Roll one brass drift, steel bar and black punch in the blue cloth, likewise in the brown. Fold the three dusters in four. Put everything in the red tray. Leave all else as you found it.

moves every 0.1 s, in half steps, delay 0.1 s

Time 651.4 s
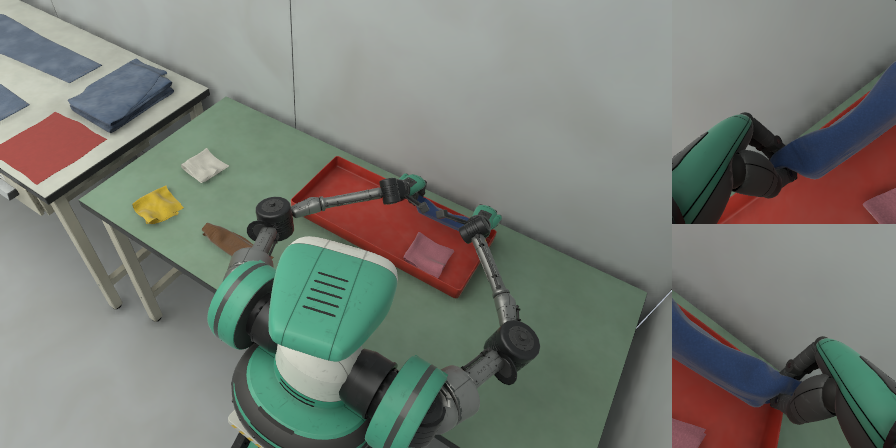C548 R613786507517595525548470583001t515535625i525550626m506552627r490543556l478541551e602749389 L569786537517595525441530425000t516462625i525448626m506453623r490457556l478459551e465750480

R515516518 L513514519
R508518513503500499500 L508516513503500497500
R504518508 L504518508
R501520503500500500500 L501522503498500499500
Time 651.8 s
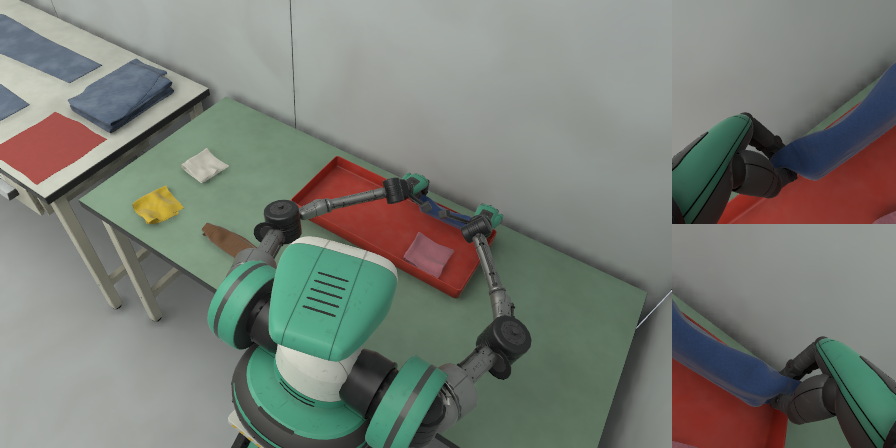C548 R616790512518595526547468582001t515535625i525550626m506552627r490543556l478541551e599751393 L572790541518595526441532426000t516462625i525448626m506453623r490457556l478459551e469751479

R502522501497500503500 L500522500497500503500e510500497
R501528498494500504500 L499526497494500504500e511500498
R499530497494500504500 L499528497495500503500e510504497
R497530495494500504500 L497530497492500504500
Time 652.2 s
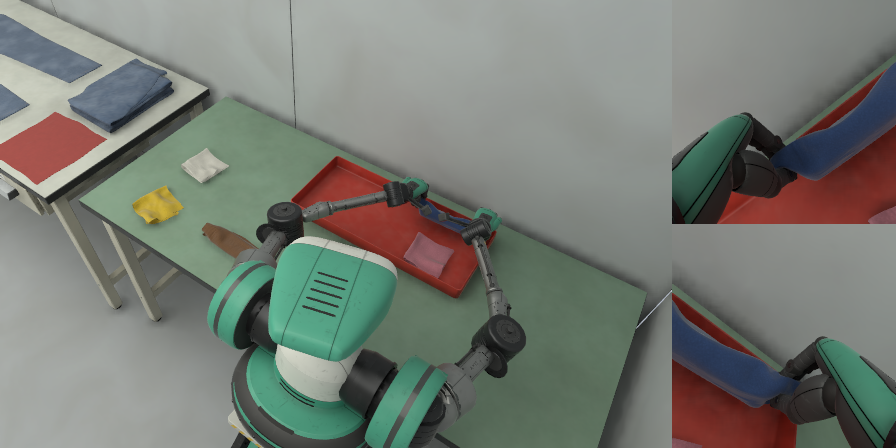C548 R616796512516596524548471583001t515535625i525550626m506552627r490543556l478541551e597753394 L573795542516596524441529425000t516462625i525448626m506453623r490457556l478459551e471752478

R497524495494500504500 L497524497492500504500
R496520494492500504500 L496520492492500504500
R494516492492500506500 L494518492492500504500
R492514491492500506500e498496506 L494514492494500506500
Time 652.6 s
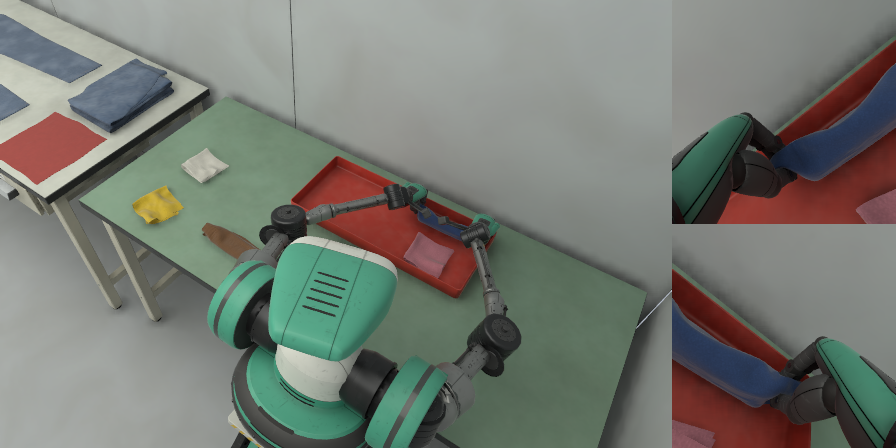C548 R616802512514597520549476584001t515535625i525550626m506552627r490543556l478541551e595754396 L572802541513597519440524424000t516462625i525448626m506453623r490457556l478459551e473754477

R494510492494500504500e499496502 L492510491494500504500
R494508492495500503500e499498502 L494508492494500504500
R494506492497500503500 L494506492495500503500
R494506492497500503500 L496506492495500503500
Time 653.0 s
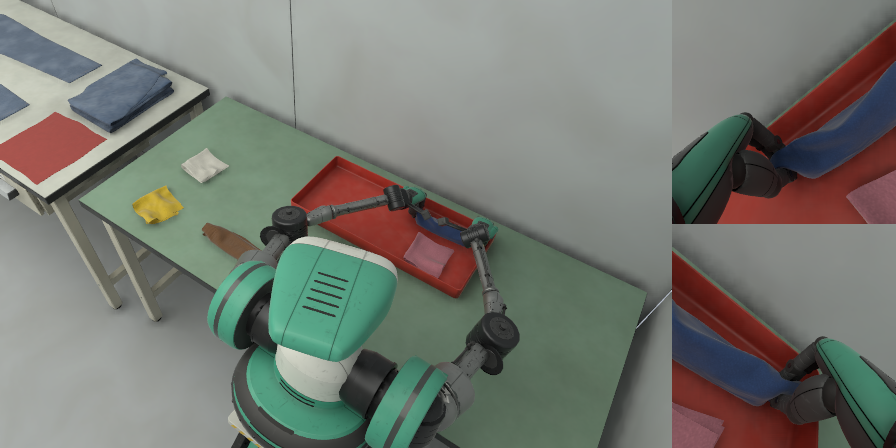C548 R615805510511598515550482585001t515535625i525550626m506552627r490543556l478541551e594754396 L571805540510598515439518423000t516462625i525448626m506453623r490457556l478459551e474754477

R496504494497500503500 L496504492
hold
hold
hold
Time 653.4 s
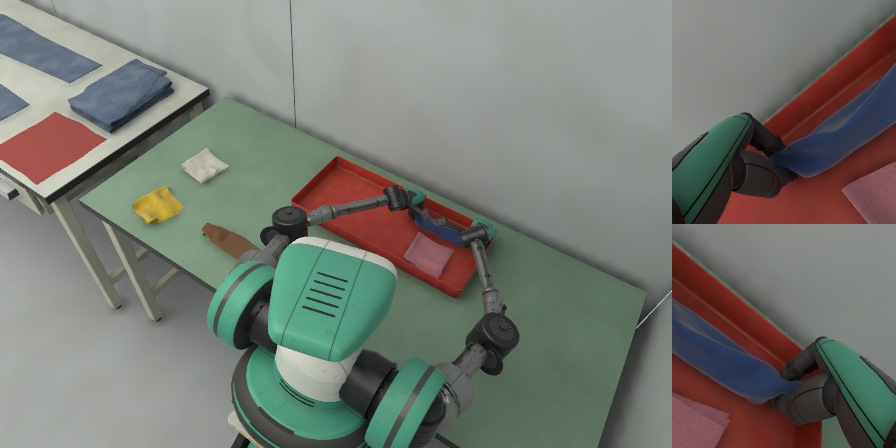C548 R614806509509599513550484585001t515535625i525550626m506552627r490543556l478541551e594754396 L570806539509599513439516422000t516462625i525448626m506453623r490457556l478459551e474755477

Rt505537482i494484492m498483489r500500501 Lt504466482i493519491m499511493r500500501l500500501
Rt502515494i499503500m500500496r500498503l500499501 Lt501488494i498499500m500494500r500501504
R500496500t500487500i501521501m500516498r500499505l501498506 Lt499515500i499480501m501479502r500502508l501502505
R498494499t499476500i500529500m499521499r500499505l500498505 L501496498t499526500i499475499m501474502r500501505l501502507
R500492500t499473500i498524499m499524500l500499503 L500494500t499530501i498478498m500474502
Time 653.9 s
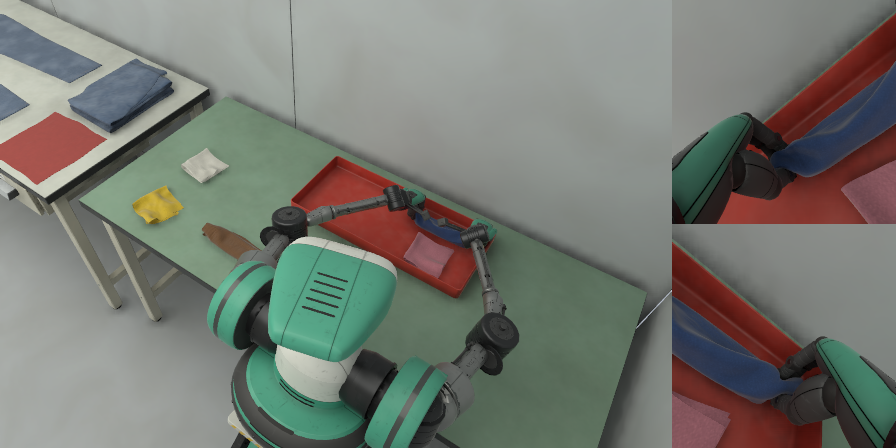C548 R614806509509599513550484585007t516536624i525557626m507558625r490541559l478540553e594754396 L570806539509599513439516422003t516461623i525441627m506445624r490459560l478459553e474755477

R501494498t500487499m500515500r500500502l500500502 L500492500t499515500i498487498m500483500r500500502l500500504
R501494498t500497499i498503499m500506500r500500502 L500494500t500504500i499495499m500493500
Rr500500502l501500502 L500494500i500499500r500500502
Rt500501500r500500502l501500502 Li500501500m500501500
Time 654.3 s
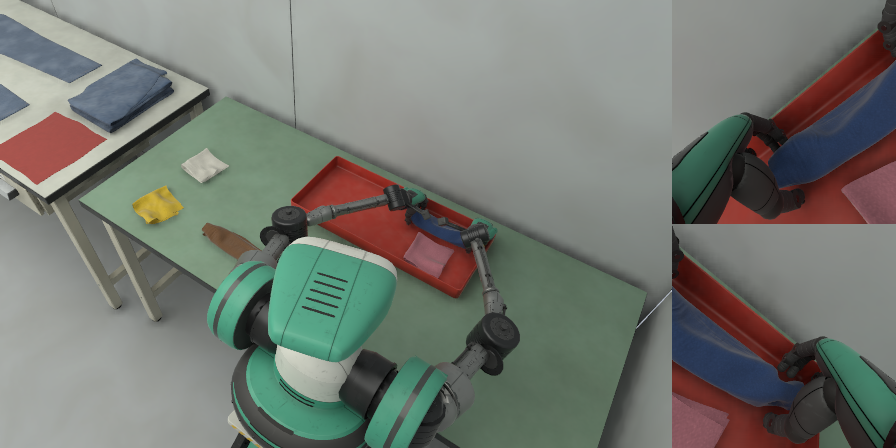C548 R614805509509599513550484585053t515512624i523581625m506581625r490541563l478539557e595754396 L570805539509599513439516422054t515488624i523419625m506419625r490459564l479461559e474754477

R502498501 Li500501500r500501501
Rr500499501 Lr500501501
R500498500r500499501
hold
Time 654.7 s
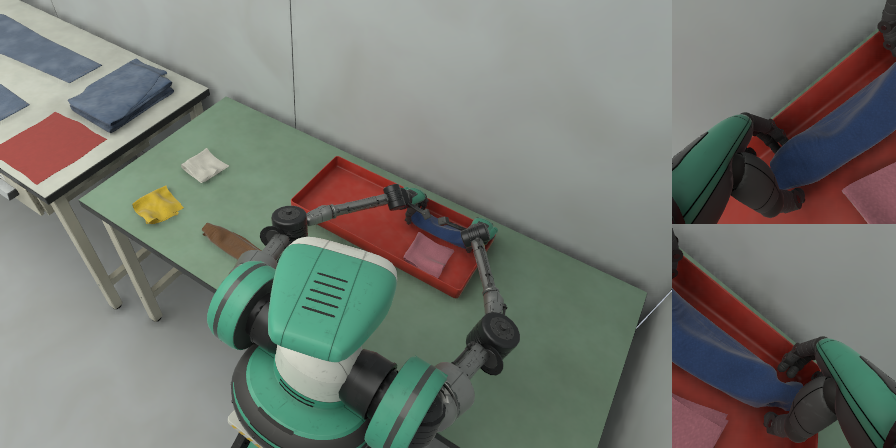C548 R614805509509599513550484585052t515513624i523580625m506581625r490540566l479539559e595754396 L570805539509599513439516422053t515487624i523420625m506419625r490460566l479461560e474754477

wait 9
L499500502
hold
L500498500
L501498498
hold
R500494500 L500494500
R500486500 L500488500
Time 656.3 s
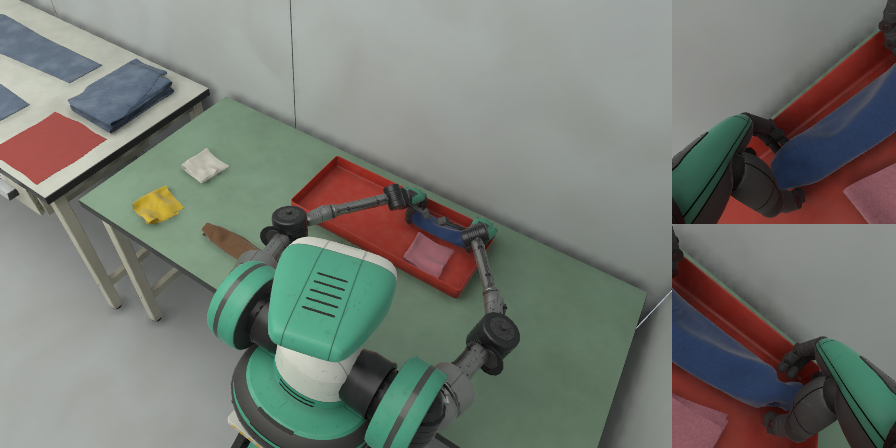C548 R614805509509599513550484585052t515513624i523580625m506581625r490540566l479539559e595754396 L570805539509599513439516422053t515487624i523420625m506419625r490460566l479461560e474754477

R501478498 L500478500
R499472496 L498472499
R499468497 L496466499
R499464497 L497462497
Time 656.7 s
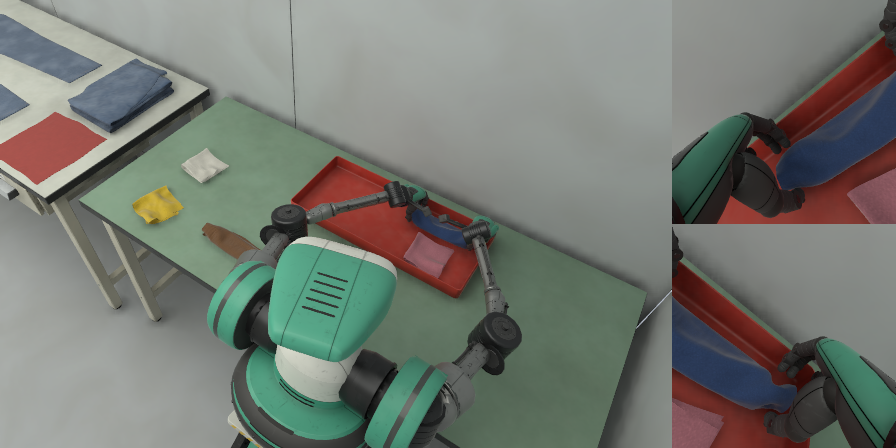C548 R614801509509599513550484585052t515513624i523580625m506581625r490540566l479539559e596752396 L570801539509599513439516422053t515487624i523420625m506419625r490460566l479461560e474753477

R499462497 L497462497
R499464496 L496466499
R497468495 L497468497
R497472495 L497470497
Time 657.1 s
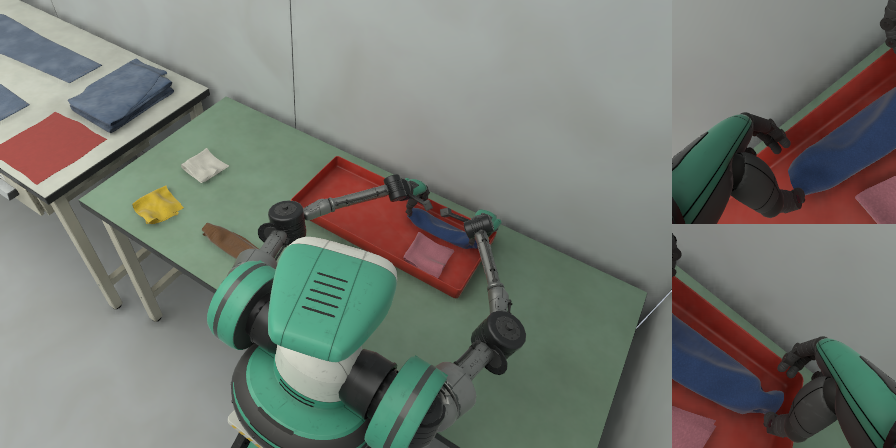C548 R614794508509599513550484585052t515513624i523580625m506581625r490540566l479539559e597750395 L570794538509599513439516422053t515487624i523420625m506419625r490460566l479461560e472751478

R496472494 L497472497e494482504
R496474494 L496474494499502502500
R495474490497500501500 L492476491
R490478486 L490478486497500501500
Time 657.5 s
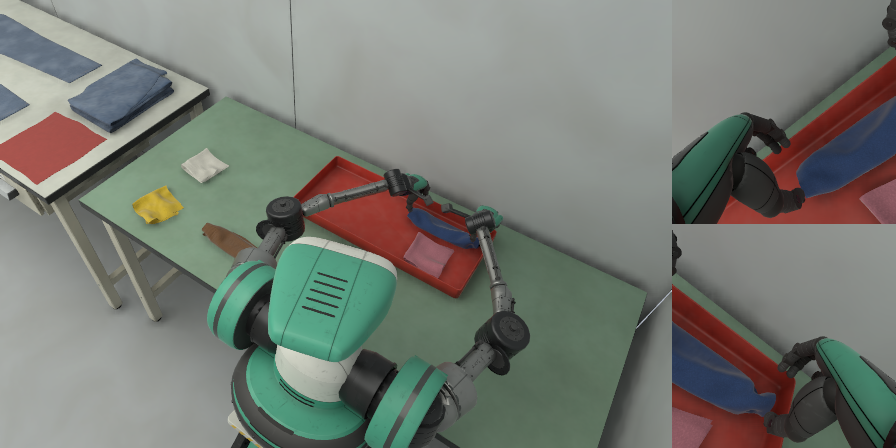C548 R613789507509599513550484585052t515513624i523580625m506581625r490540566l479539559e598748394 L569789538509599513439516422053t515487624i523420625m506419625r490460566l479461560e471747479

R489478484497500501500e513486487 L487478483497500501500
R486480478497500501500 L486478480497500503500
R483478475 L483480475
R482482473497500501500 L482480473497500501500
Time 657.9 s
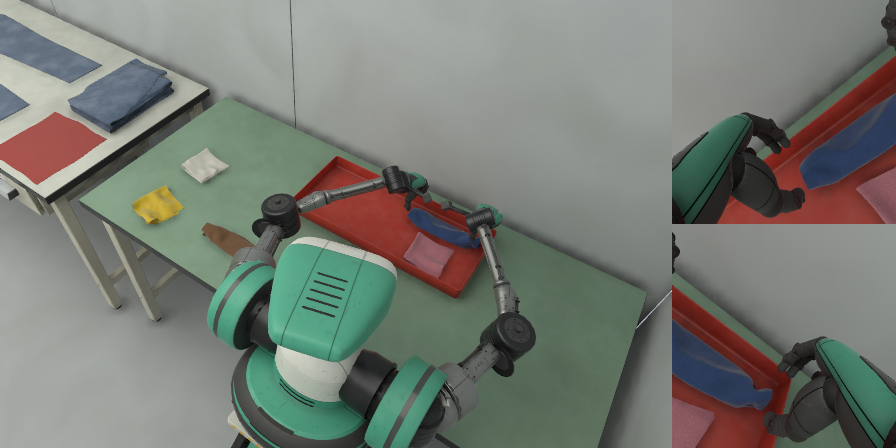C548 R611784504508599512550486585052t515513624i523580625m506581625r490540566l479539559e600746392 L567784535508599512439514422053t515487624i523420625m506419625r490460566l479461560e468746480

R481482470 L479484470497500501500
R479484468497500503500 L479484470497500501500
R479488470 L481488470497500501500
R481492475497498501500 L482490473497500501500
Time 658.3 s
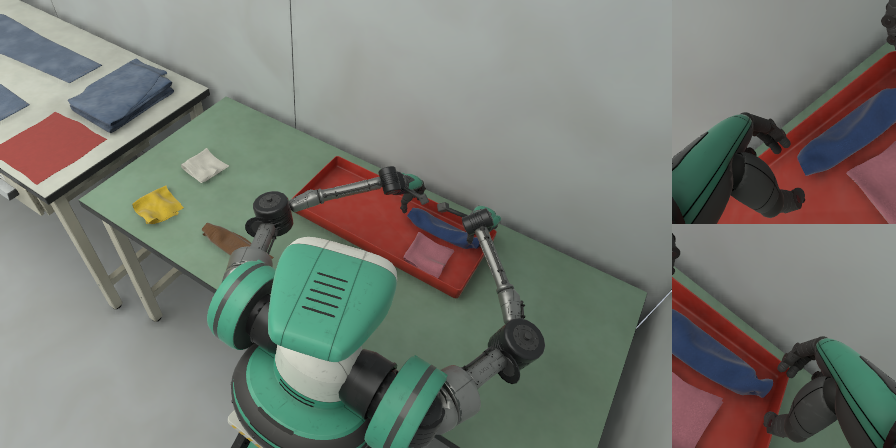C548 R607781498507599510550488585052t515513624i523580625m506581625r490540566l479539559e604745387 L563781529507599510438512422053t515487624i523420625m506419625r490460566l479461560e462745481

R486494480 L486494478
R490496486497500501500 L490496486
R494498492 L494498492
L497500495499500502500
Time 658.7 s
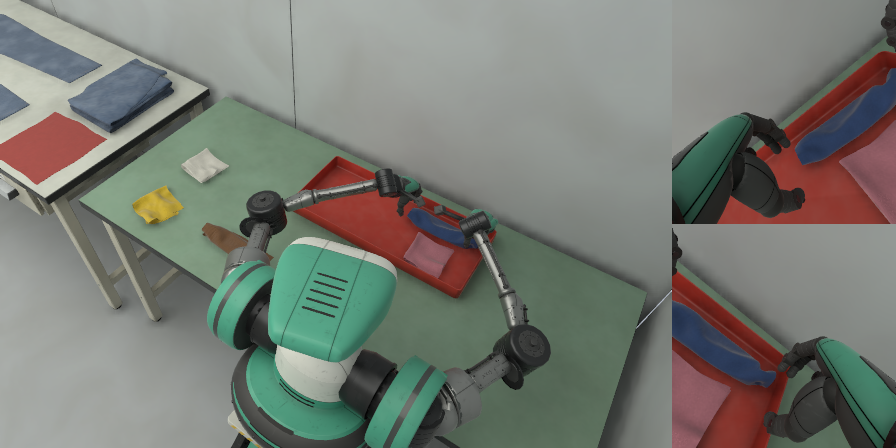C548 R604780494506599509550489586052t515513624i523580625m506581625r490540566l479539559e606745384 L560780524507599509438511422053t515487624i523420625m506419625r490460566l479461560e459745482

L500500500
hold
hold
hold
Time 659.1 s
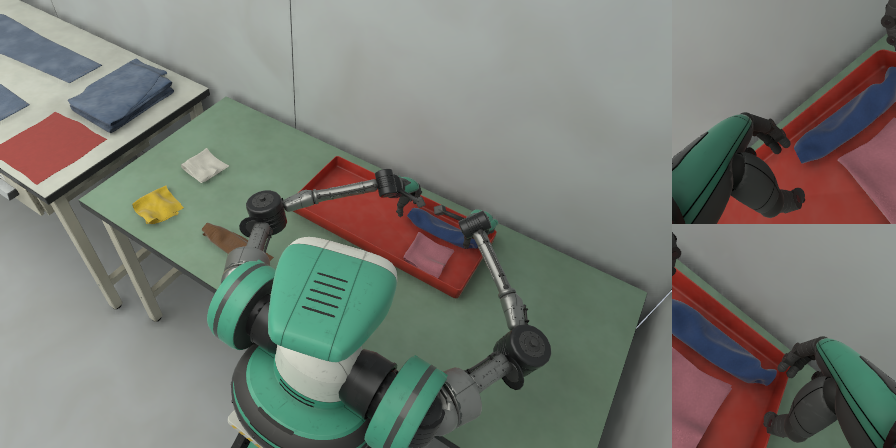C548 R604780493506599509550490586052t515513624i523580625m506581625r490540566l479539559e606745384 L560780524506599509438511422053t515487624i523420625m506419625r490460566l479461560e459745482

B499503500
B498508500
B496515500
B494521499
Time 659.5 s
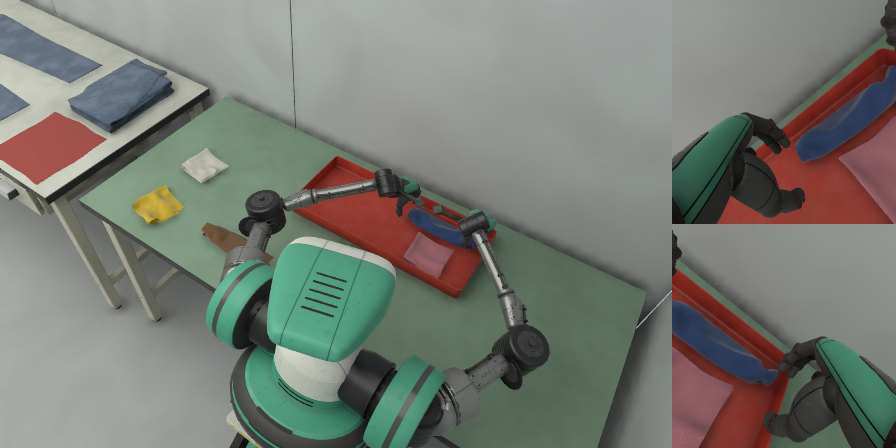C548 R603780494506599509550490586052t515513624i523580625m506581625r490540566l479539559e605745385 L558780524505599509438511422053t515487624i523420625m506419625r490460566l479461560e458745482

B492527499
B491533499
B490538500
B489543499
